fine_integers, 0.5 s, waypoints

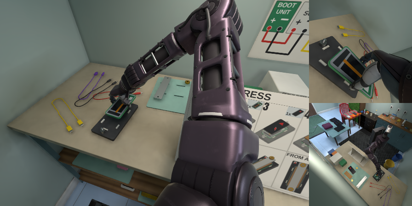R 485 -332 932, 5 -14 -99, 97 25 1, 67, tips 12 0 105, 20 80 106, 5 80 106, -8 36 47, -18 35 43. Base. Head -53 44. Camera 100 -67 1364, 43 -57 -70, -80 -60 0
48523,-33209,93189,18477,23769,-1259,6729,1160,40,10526,2019,8037,10627,514,8022,10561,-834,3579,4670,-1811,3502,4271,0,0,0,-9219,7683

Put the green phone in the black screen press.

50061,-29827,91156,18514,23679,-1184,5248,1147,1673,10600,1921,7405,10726,555,7105,10512,-843,3601,4639,-1779,3502,4268,0,-5,3,-9211,7682
